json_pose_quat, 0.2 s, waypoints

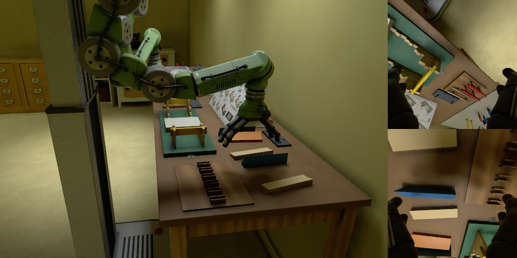R 461 -191 875, -4 -2 -100, -99 -16 5, 126, tips 18 -96 132, 18 96 133, -18 96 133, -18 -97 133. L 178 416 927, 7 16 -98, -65 76 8, 126, tips 18 96 132, 18 -96 133, -18 -96 132, -18 96 133. Base. Camera 148 -983 1259, 14 92 -37, 99 -15 0
{"right": {"position": [0.461, -0.191, 0.875], "rotation": [0.021, 0.760, -0.649, -0.010], "gripper": 0.126, "thumb": [0.018, -0.096, 0.132], "index": [0.018, 0.096, 0.133], "middle": [-0.018, 0.096, 0.133], "ring": [-0.018, -0.097, 0.133]}, "left": {"position": [0.178, 0.416, 0.927], "rotation": [0.062, -0.341, 0.936, 0.064], "gripper": 0.126, "thumb": [0.018, 0.096, 0.132], "index": [0.018, -0.096, 0.133], "middle": [-0.018, -0.096, 0.132], "ring": [-0.018, 0.096, 0.133]}, "base": [0.000, 0.000, 0.000]}

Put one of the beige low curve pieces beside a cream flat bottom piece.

{"right": {"position": [0.543, -0.316, 0.833], "rotation": [0.010, 0.766, -0.643, -0.002], "thumb": [0.018, -0.095, 0.131], "index": [0.018, 0.096, 0.132], "middle": [-0.018, 0.097, 0.132], "ring": [-0.018, -0.096, 0.133]}, "left": {"position": [0.178, 0.417, 0.927], "rotation": [0.061, -0.341, 0.936, 0.064], "thumb": [0.018, 0.095, 0.132], "middle": [-0.018, -0.096, 0.133], "ring": [-0.018, 0.096, 0.132]}}
